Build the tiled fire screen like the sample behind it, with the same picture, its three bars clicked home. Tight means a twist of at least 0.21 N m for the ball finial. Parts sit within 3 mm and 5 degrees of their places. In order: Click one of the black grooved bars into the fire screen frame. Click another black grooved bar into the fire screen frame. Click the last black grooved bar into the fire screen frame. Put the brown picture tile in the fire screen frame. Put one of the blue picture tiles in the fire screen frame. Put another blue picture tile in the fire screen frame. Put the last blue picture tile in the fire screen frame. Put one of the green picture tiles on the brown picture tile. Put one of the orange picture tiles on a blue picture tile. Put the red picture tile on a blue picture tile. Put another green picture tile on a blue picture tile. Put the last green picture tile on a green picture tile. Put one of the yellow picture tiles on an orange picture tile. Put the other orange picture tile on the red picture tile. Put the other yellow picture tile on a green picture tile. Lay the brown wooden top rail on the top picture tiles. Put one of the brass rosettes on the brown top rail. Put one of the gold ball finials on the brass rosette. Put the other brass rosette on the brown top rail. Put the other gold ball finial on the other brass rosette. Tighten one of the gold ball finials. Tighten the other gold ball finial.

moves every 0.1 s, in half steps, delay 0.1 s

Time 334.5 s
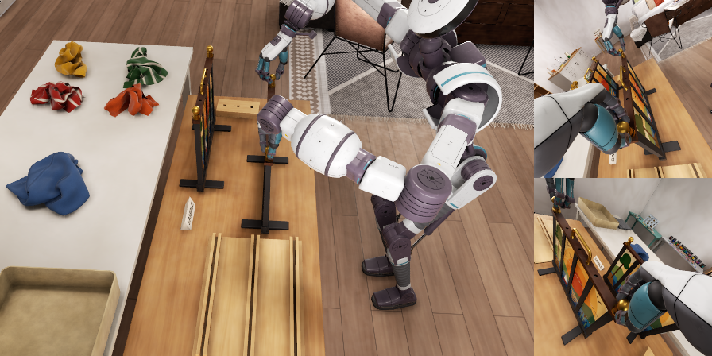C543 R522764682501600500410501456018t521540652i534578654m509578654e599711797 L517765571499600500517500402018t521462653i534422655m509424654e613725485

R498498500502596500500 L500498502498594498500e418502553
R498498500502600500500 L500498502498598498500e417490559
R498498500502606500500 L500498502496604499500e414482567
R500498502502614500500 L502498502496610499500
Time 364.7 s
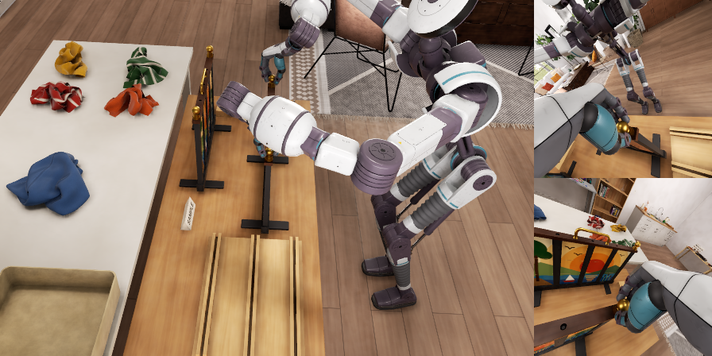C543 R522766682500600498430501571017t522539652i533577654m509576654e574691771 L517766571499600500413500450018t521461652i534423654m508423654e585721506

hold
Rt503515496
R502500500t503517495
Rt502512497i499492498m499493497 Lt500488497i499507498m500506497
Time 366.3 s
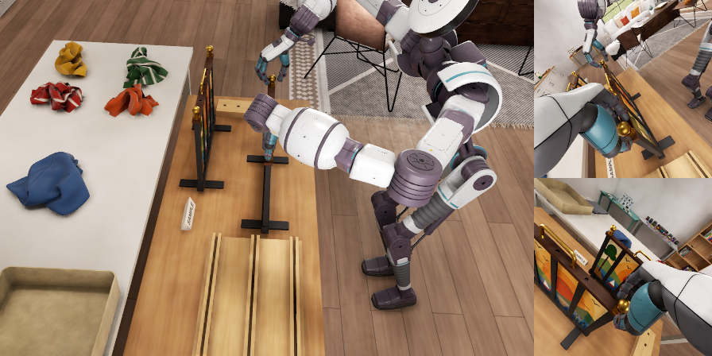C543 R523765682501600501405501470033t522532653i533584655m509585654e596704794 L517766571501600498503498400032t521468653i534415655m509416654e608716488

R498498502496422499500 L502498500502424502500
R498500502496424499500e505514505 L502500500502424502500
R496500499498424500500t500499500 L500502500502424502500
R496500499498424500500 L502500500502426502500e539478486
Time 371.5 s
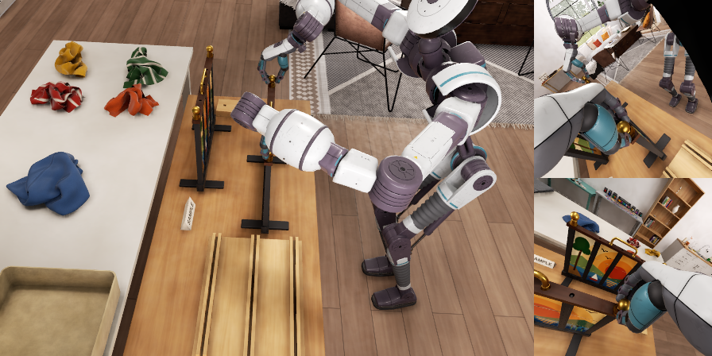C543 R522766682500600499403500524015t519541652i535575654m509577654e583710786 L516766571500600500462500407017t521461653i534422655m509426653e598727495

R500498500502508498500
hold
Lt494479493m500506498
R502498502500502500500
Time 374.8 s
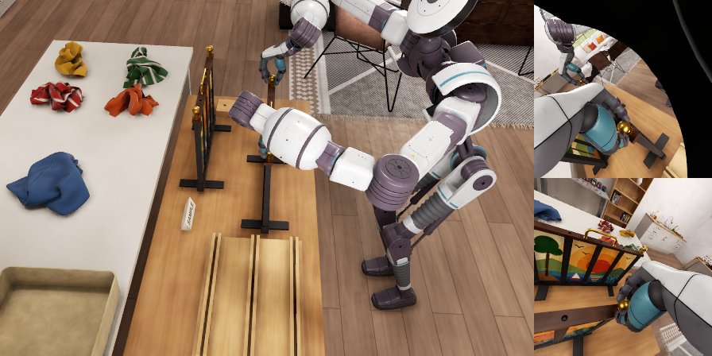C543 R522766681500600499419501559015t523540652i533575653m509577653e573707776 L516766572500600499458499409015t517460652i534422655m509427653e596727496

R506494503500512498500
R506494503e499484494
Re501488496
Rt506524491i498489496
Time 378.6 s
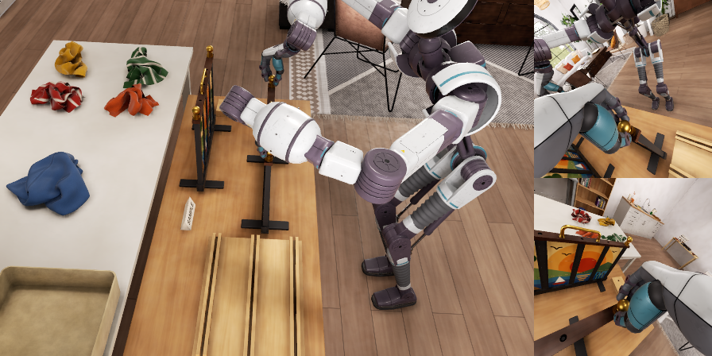C543 R522766682500600500437500577025t523535653i534579654m509581654e571692769 L516766572500600500432500427015t522461653i534421655m508429653e589727502

Rt499497501i500503501 L505496497498512500500
L505496497500512500500
L505496497500512500500
Rt500501500 L505496497500512500500
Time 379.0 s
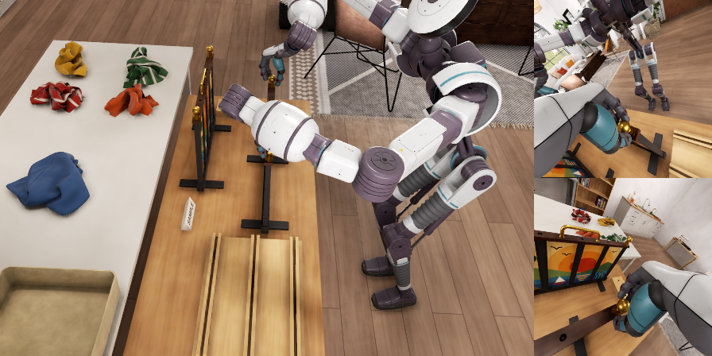C543 R522766682500600500437501577037t521529653i534586655m509586654e571692769 L516766572500600499427499432017t522461653i534422655m509427654e588727503

L503496496500510500500
L503496496500508500500
Lt498487496m500501499
hold
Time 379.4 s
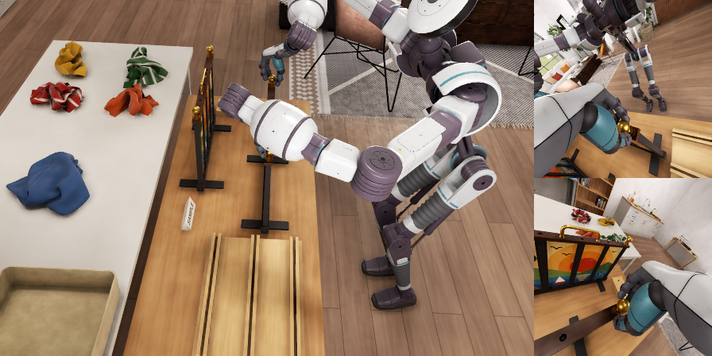C543 R522766682501600500437501577036t521530653i534586655m509586654e571692769 L516767572500600500423500437016t522461653i534422655m509427654e587727504

hold
Lt498485496i497517495m500503500
hold
R502498498
hold
R502498498 Lt499486497i498514496m501501499
Lt499488497i498513496
Lt499490497i498511496
Lt499492497i498510497m500500499
L503496496498500500500t500496499i499505499
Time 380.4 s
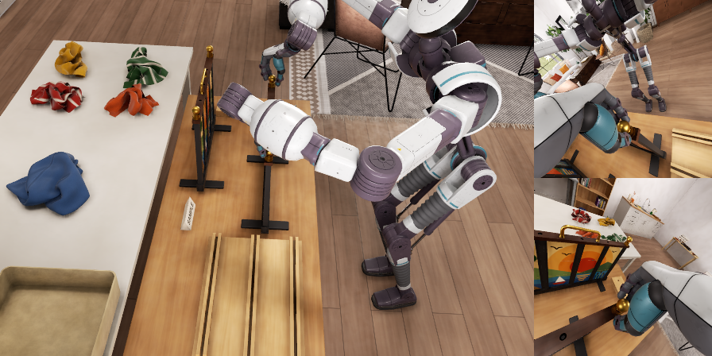C543 R522765682501600500437501577036t521530653i534586655m509586654e571692769 L516766572500600500422500437016t521461653i534422655m509427654e587727504

L503496496498498500500t500500501i500501500m500500501
L503496496500486500500i501500500e508492491
L503496496500466500500t500501500i500499500m500499500
L503498496500440500500m500499499
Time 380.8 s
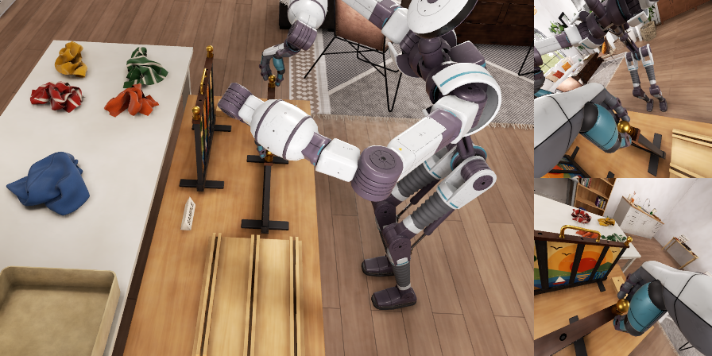C543 R522766682501600500437501577036t521530653i534586655m509586654e571692769 L516766572500600499426499432019t521463654i535420656m509427655e587726504

L503498496502416500500t500501499m500498499e564500446
L503498494502400502500t501504499i500496499m500495499
L503498496502394502500t501508499i499494499m500489499e595494433
L502496498502392502500t501506499m500488499
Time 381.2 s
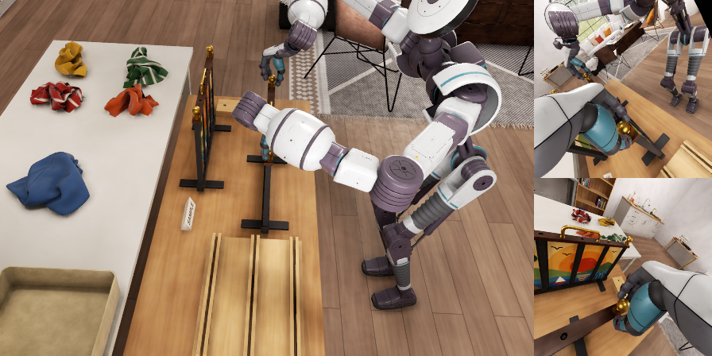C543 R522765682501600500437501577036t521530653i534586655m509586654e571693769 L517766571501600498476498403026t521466653i534418655m509422654e598726494

L502496500504394503500t500502500i500498500m500494500e595486445
L502498498504400503500m500500501
L504500499504408503500i500501500
L504502501502412502500t500499500
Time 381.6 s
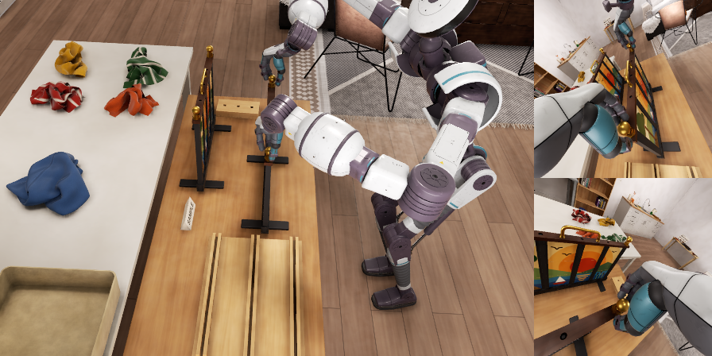C543 R523765682500600500437501577036t521530653i534586655m509586654e571692769 L517766571501600498544498410035t521470653i534415655m509414655e615723484

L502500502502414502500e541476483
L502498502502416502500
L502496502501418504500
L504500503499416504500e494514501
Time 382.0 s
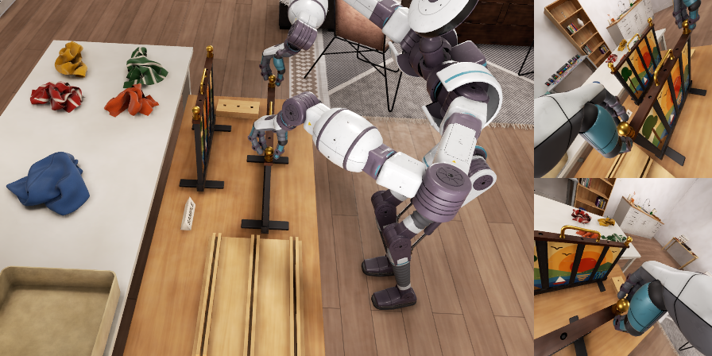C543 R522765682500600500437501577036t521530653i534586655m509586654e571692768 L517765571501600500586499449034t521469653i534415655m509415655e623719480

L502500500500414502500e470540511
L502502500500408500500e448548522
L500498502500400502500i500502500m500502500
L501500504498394502500t500496500i500505500m500505500
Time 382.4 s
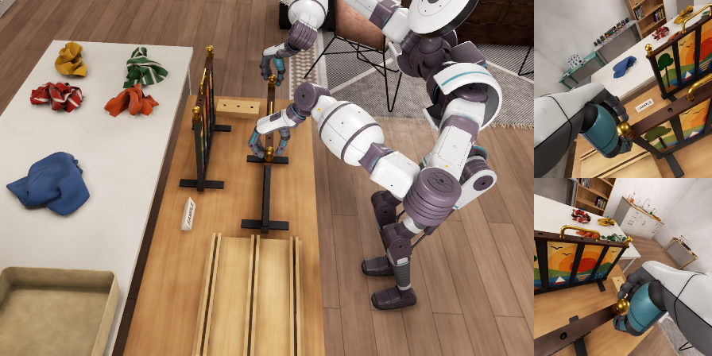C543 R523765682500600500437500577036t521530653i534586655m509586654e571692769 L518765571501600501600499507034t521469653i534415655m509415655e618725482

L501498504498394502500t500493500i500506500m500506500e405486557
L501498504496408499500t500490500i500506500m500506500
L499498504496428499500t500497500i500501500m500506500e433466546
L500500500496458499500t501498499i499504499m500502499e463462528
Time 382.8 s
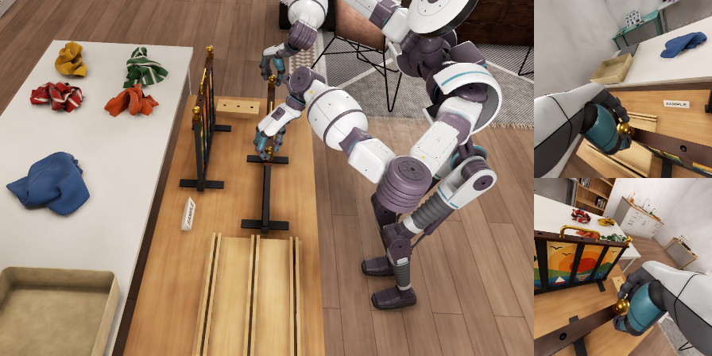C543 R522765682500600500437500577036t521530653i534586655m509586654e571692768 L518765572500600501574499568022t520464653i534420655m509421655e602724492

L500498498498484500500t503483495i498511497m500508496e488464512
L502498500498502500500t505469489i498516495m499514493e502476500
L500498500500508500500t504473491i498513495m499511495e509478495
L500498500500510500500t504473491i498515495m499512495e511482494
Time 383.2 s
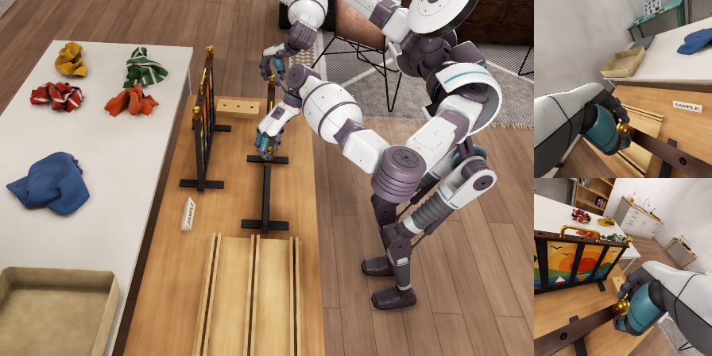C543 R522765682500600500437500577036t521530653i534586655m509586654e571692768 L518766572500600500566500575019t521462653i534422655m509424654e598718495

L500496500500510500500t504472490
L500496500500510500500t504469488i497517494m500513494
L500496500500510500500t504466487i497519494m500514494
L498496500500510500500
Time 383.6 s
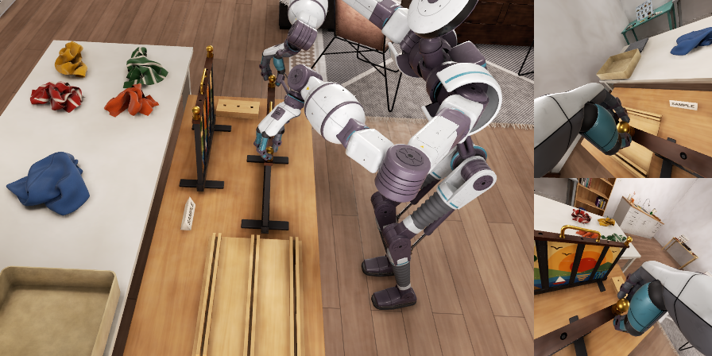C543 R522765682500600500437500577036t521530653i534586655m509586654e571692769 L518766572500600500571500570018t522462653i534422655m509425654e600716494

L498496500500510502500t502467487m499514494
L498496500500510502500t502469488i497517494m499512494
L498496500500512500500t501471489i497516494m499511495
L498496500500512500500t500473491i497515495m499510496
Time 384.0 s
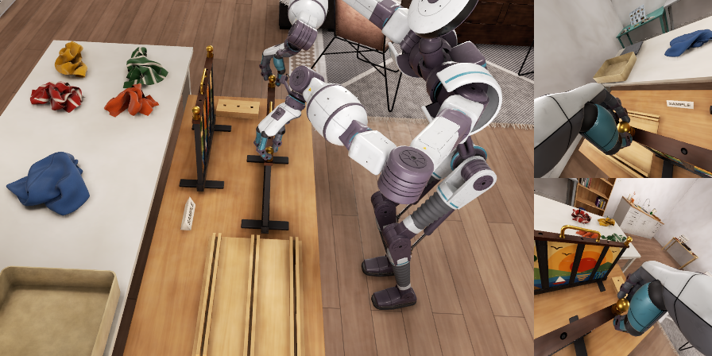C543 R523765682500600500437500577036t521530653i534586655m509586654e571692769 L518766571500600500575500566018t524462653i535423655m509425654e602717493

L498496500500512500500t499474491m500509496
L498496500500510500500
L498496500500510500500t499475491i497514495m500508496
L498496502500512502500t498476492
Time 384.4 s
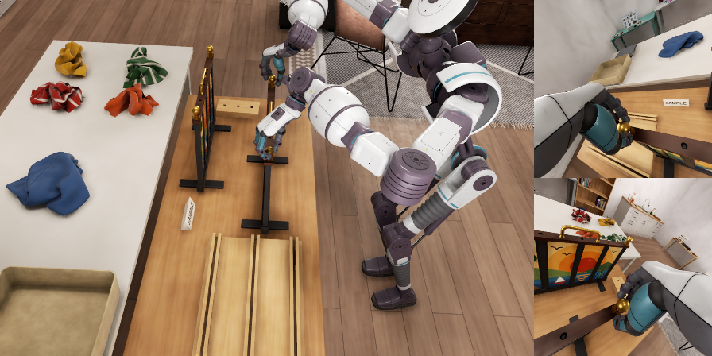C543 R523765682500600500437500577036t521530653i534586655m509586654e571692769 L518766571501600500580500560018t525462653i534422655m509426654e603717491

L498496500502512502500t497476492
L498496500502512500500
L498496500500512500500t496474491i498516495
L498496502500512500500
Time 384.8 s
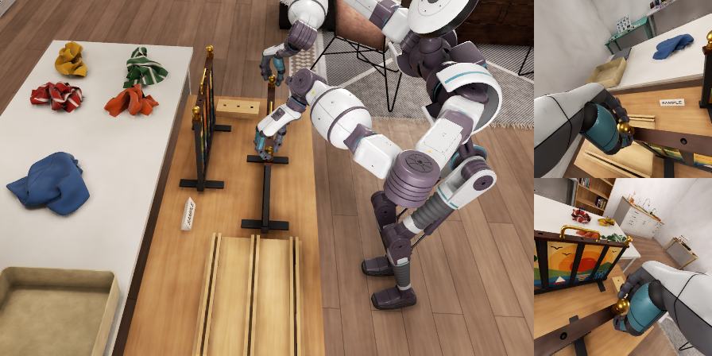C543 R523765682500600500437500577036t521530653i534586655m509586654e571692769 L518766571501600500584499555018t525462653i534422655m508426654e605718490

L498496502500512502500
L498496502500512502500
L498496500500512500500
L496496499500512500500t493474491
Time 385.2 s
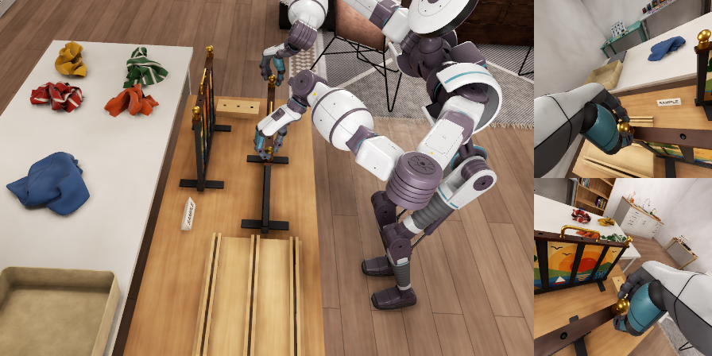C543 R523765682500600500437500577036t521530653i534586655m509586654e571692768 L518766571500600499587500549017t526462653i534422655m508426653e607718489

L496496501502512500500
L498496502502510502500
Lt492475491m501506498
hold
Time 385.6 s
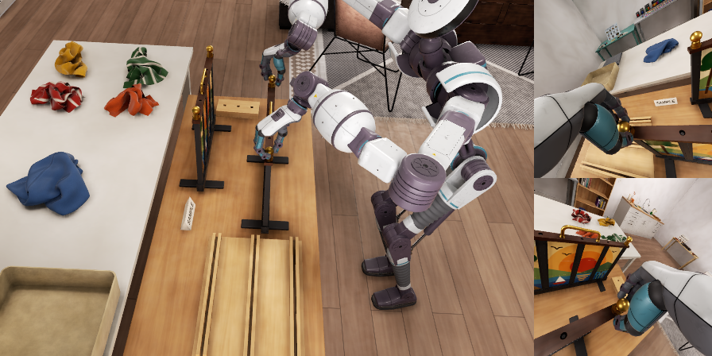C543 R523765682500600500437500577036t521530653i534586655m509586654e571692769 L518766571500600500590500544017t526462653i534422655m508427653e608719488

hold
R502500502t500497500i500503500m500503501 L498496502500502500500t495485495i498509497m500503498
R504498501t500496500i500504500m500504501 L500498500500500500500t499497500i500502500m500500499
Lt500501500i500499500m500499500
R500496500 L500494502
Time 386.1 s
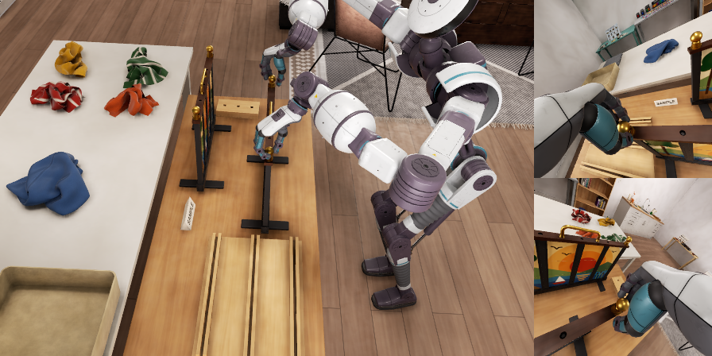C543 R523765682500600500437500577042t521527653i534589655m509589655e571692769 L518766571500600500589500545019t525463653i534421655m508427653e609719488

R500480500 L500478502i500499500m500499500
R500462500 L500460502t500500499m500499500
R504454503500496500500 L504452501500502500500t500503499i500497499m500496499
R507458505500492500500 L509458497500506500500t498507500i499493499m500490500
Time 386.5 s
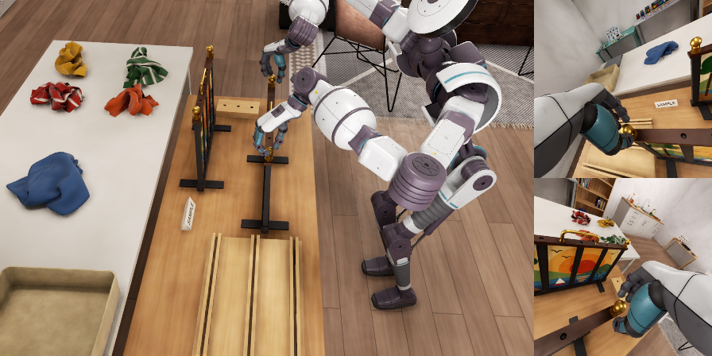C543 R523760682500600500437500577044t521526653i534590655m510590655e572691769 L518761571500600500590500544021t525464653i535420655m508425654e609717488

R516464511500480500500e530488527 L516466490500518500500t497510501i499491500m500487501
R526470515500470500500e541496543 L525470484500530500500m501489501
R533476520500462500500e550506553 L532476481500536500500t498504500
R535482520500460500500e552514555 L534482479500538500500
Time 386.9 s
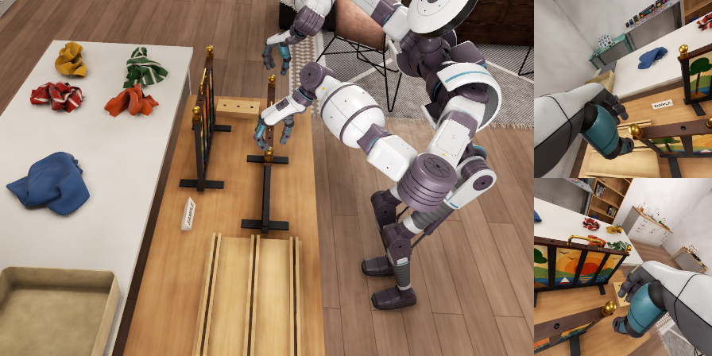C543 R526754684500600500425500567044t521526653i534590655m510590655e577689774 L521754569500600500595500531042t523474653i534411655m509411654e614716485

R533486520500460500500 L532486481500540500500
R531490521500460500500 L532490481500540500500t499500500
R531490521498460498500 L532490479502538498500
R533490522498462498500 L532492479502538498500
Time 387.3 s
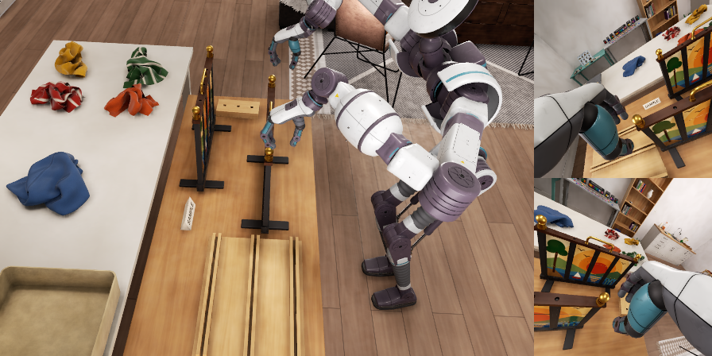C543 R533751688500600501410500543044t521526653i534590655m509590655e588693785 L528751565499600499600501504044t522474653i534410655m509410654e626718479

R533490520498462500500 L532490479502538500500
R533490520500460500500 L532490479500538500500
R533492520498460500500 L532490479500538498500
R533490520498460500500 L532490481500538498500
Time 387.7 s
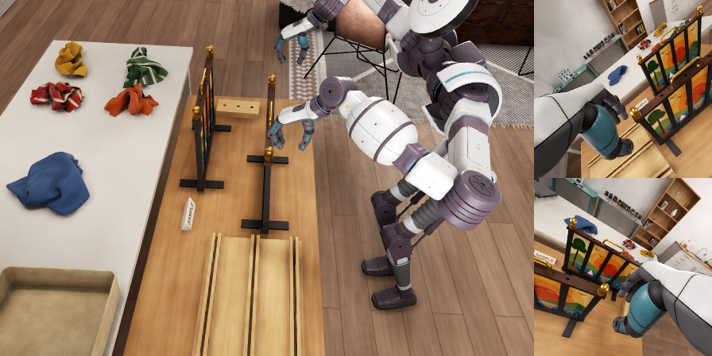C543 R540749692500600501401500517044t521526653i534590655m509590655e600700796 L534749561499600500597501477044t521474653i534410655m509410654e638720475

R531490521498462500500 L532492481500538498500
R531490521500462498500 L532490479500538498500
R531490519498462498500 L532490479500540498500
R531490519498462500500 L532492479500538500500
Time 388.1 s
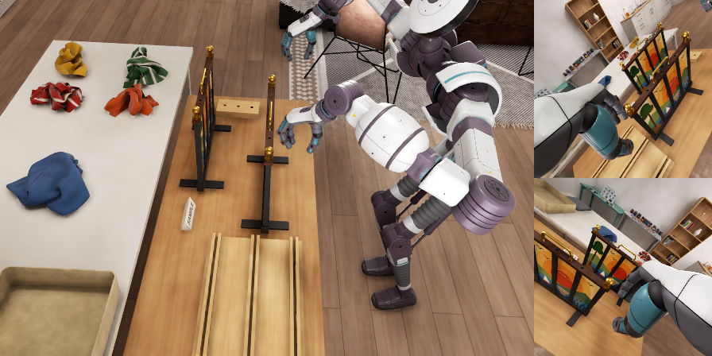C543 R547747696500600501401500490044t521526653i534590655m509590655e613708804 L541747557500600500588500452044t521474653i534410655m509410654e647722473

R528492517498466500500 L527492482500534500500
R524494514500472498500 L522494488500526498500
R513496508500484498500 L512498492500516498500
hold
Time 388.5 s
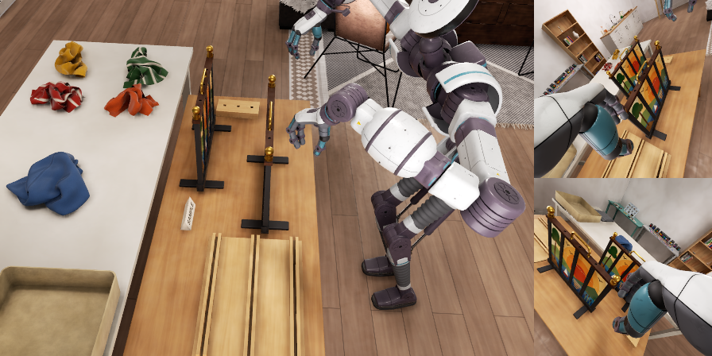C543 R552745699500600501405500468044t521526653i534590655m509590655e623715809 L546746554500600500576500435044t521474653i534410655m509410654e652723472

hold
L500500500
hold
hold
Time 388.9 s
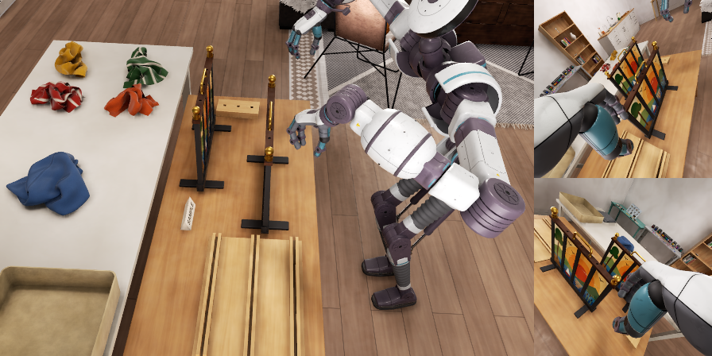C543 R552745699501600500406501467044t521526653i534590655m509590655e624716809 L546746553500600500575500434044t521474653i534410655m509410654e653723471

hold
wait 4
R500502502
hold
hold
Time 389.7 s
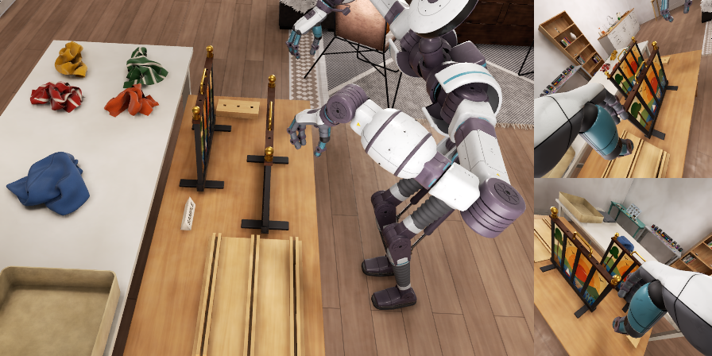C543 R552745699501600500405501467044t521526653i534590655m509590655e624716809 L546746553500600500575500434044t521474653i534410655m509410654e653723471

hold
hold
hold
hold
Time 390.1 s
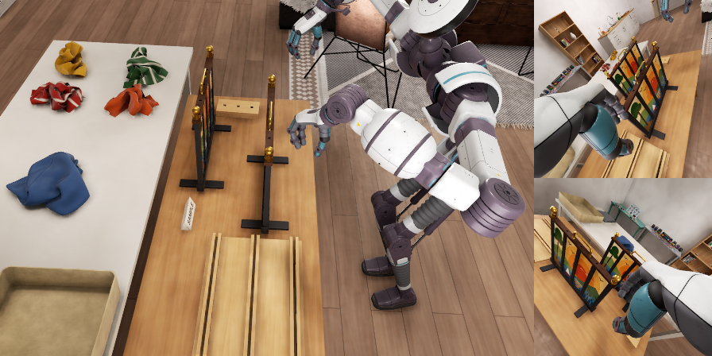C543 R552746699501600500405501467044t521526653i534590655m509590655e625716809 L546746553500600500575500434044t521474653i534410655m509410654e653723471

hold
hold
hold
hold
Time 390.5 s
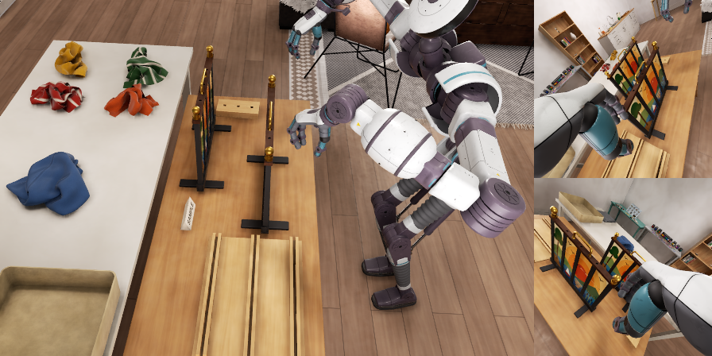C543 R552746699501600500405501467044t521526653i534590655m509590655e625716809 L546746553500600500575500434044t521474653i534410655m509410654e653723471

done
